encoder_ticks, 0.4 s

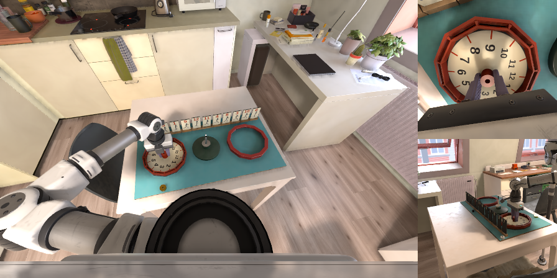R joints -87 87 106 115 99 77 -42, 615 213 781, 0 0 -100, 21 -98 0, 26. Torso joints 638. Base. Head 0 54. Camera 243 0 1420, 59 0 -81, 0 -100 0
1060,3036,3249,3356,3179,2925,1573,26,638,0,0,2048,2048,2664

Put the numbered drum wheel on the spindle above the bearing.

1056,3064,3203,3376,3136,2956,1569,0,638,0,0,2048,2048,2664
